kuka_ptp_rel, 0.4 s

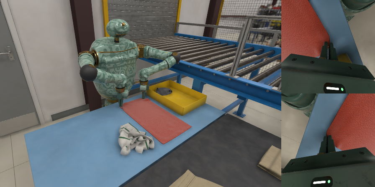R joints 106 25 -123 136 -132 78 -41, 296 -105 15, -1 0 -100, 72 69 -1, 3. L joints 100 30 -118 137 -137 86 -50, 301 113 15, 1 1 -100, -70 72 0, 5. Torso joints 263. Base. Camera 1185 -648 655, -68 57 -46, 63 78 3

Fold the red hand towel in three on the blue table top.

R: PTP_REL {A1 6.33, A2 4.97, A3 8.62, A4 -5.50, A5 13.23, A6 5.11, A7 1.94}
R: GRIP(0.0)
L: PTP_REL {A1 5.70, A2 3.70, A3 9.77, A4 -6.08, A5 12.69, A6 5.15, A7 3.50}
L: GRIP(0.0)
